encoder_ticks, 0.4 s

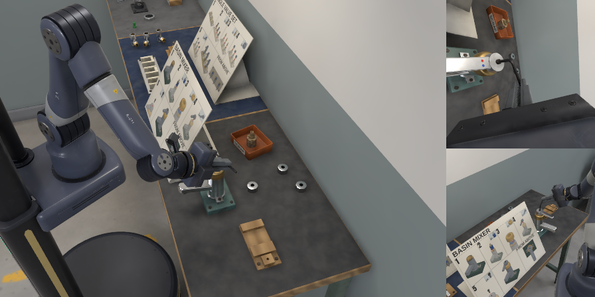R joints 83 32 107 -98 -56 138, 293 -406 1078, 85 -18 -49, 48 -9 87, 4. Torso joints 581. Base. Camera -256 -941 1870, 51 51 -69, 70 -72 -1
2997,2413,3261,936,1405,3613,4,581,0,0,2048

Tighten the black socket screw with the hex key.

2983,2353,3360,1076,1514,3578,0,580,0,0,2048
